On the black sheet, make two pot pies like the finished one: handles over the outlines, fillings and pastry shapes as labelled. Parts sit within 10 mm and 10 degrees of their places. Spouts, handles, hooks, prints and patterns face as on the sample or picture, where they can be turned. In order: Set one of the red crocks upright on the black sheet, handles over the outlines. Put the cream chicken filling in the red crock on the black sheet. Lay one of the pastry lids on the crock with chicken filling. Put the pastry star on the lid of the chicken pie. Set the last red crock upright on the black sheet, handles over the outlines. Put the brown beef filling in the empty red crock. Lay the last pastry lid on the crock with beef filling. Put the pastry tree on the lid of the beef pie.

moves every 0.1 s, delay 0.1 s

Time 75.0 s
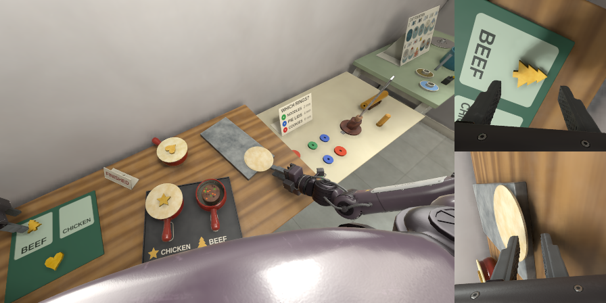C556 R546668340444551565534586461025e619567281 L326660288500600500426500568067e369554237

R501501499
L501499499
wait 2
R499500502
R496500504
R494499507
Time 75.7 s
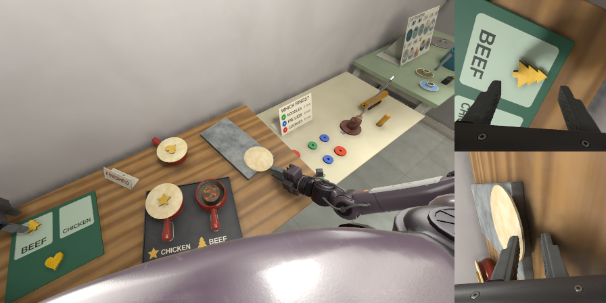C556 R546669341444552565534586461025e619568282 L326660288500600501426500568067e369554237

R493499508
R494499507
R495499505
hold
R500500500
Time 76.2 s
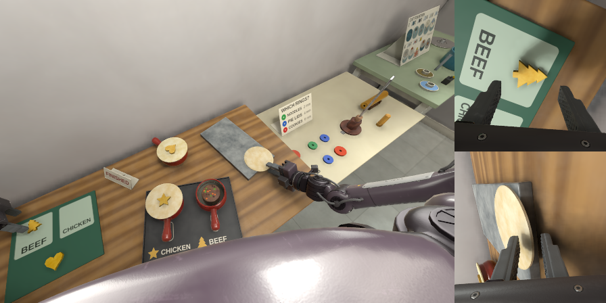C556 R542668344444552565534586461025e618569283 L326660288500600500426500568067e369554237

R501500500500500500475
hold
hold
hold
hold
hold
